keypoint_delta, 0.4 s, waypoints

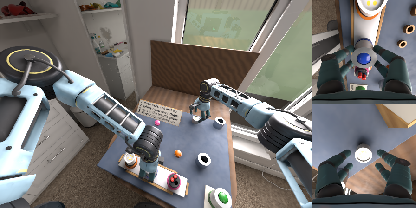R 259 528 443, 0 100 0, -46 0 89, 57, tips 19 -36 131, 19 37 131, -19 37 131, -19 -37 131. L -21 510 149, 0 100 0, 29 0 96, 41, tips 19 28 131, 19 -29 131, -19 -28 131, -19 28 131. Base. Camera 596, 0 69 72, 100 0 0

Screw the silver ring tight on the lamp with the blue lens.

R500500500502500497496499504t500499500i500501500m500500500r500501500 L499499501527500447476500551t500489498i500518496m500517496r500483496 B501500500
